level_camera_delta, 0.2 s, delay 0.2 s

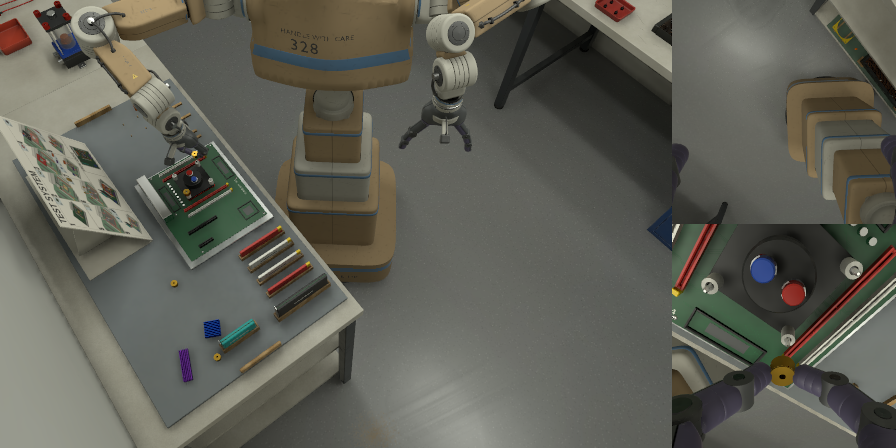R -403 1272 900, 7 97 23, -96 0 29, 13, tips 0 -16 146, 0 13 146. L 222 1028 746, 0 100 0, -100 0 5, 126, tips 0 75 146, 0 -74 147. Base. Camera 1388, 0 88 47, 100 0 0

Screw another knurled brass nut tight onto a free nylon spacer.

R499502500500500500487t500505498i500493498 L500500499500500500500 B500500500
